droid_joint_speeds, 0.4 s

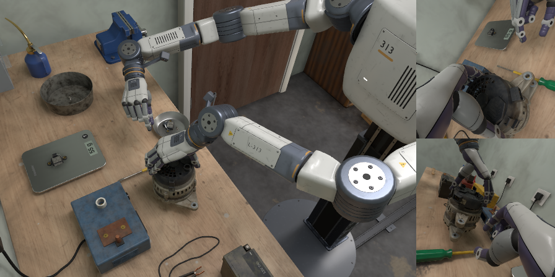R joints 44 51 -41 48 133 -81 -82, 573 -378 137, 0 55 -84, 47 74 48, 20, tips 15 23 125, 15 72 126, 6 43 74, -10 40 66, -22 39 59. L joints 77 -8 -93 64 51 -56 51, 586 -207 151, 0 0 -100, -84 54 0, 96, tips 14 16 122, 20 -106 123, 4 -106 125, -13 -101 122, -28 -99 105. Torso joints 845. Base. Camera 833 280 914, -38 -52 -77, -85 53 6

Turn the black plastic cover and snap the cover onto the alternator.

[0.00, 0.00, 0.00, -0.01, 0.00, 0.00, 0.00, 0.79, 0.000, 0.000, 0.000, 0.000, 0.000, 0.000, 0.000, 0.000, 0.000, 0.000, 0.000, 0.000, 0.000, 0.000, 0.000, -0.11, -0.01, 0.08, -0.05, -0.10, -0.01, -0.06, 0.05, 0.000, 0.000, 0.000, 0.000, 0.000, 0.000, 0.000, 0.000, 0.000, 0.000, 0.000, 0.000, 0.000, 0.000, 0.000, 0.001, 0.000, 0.000, 0.000]
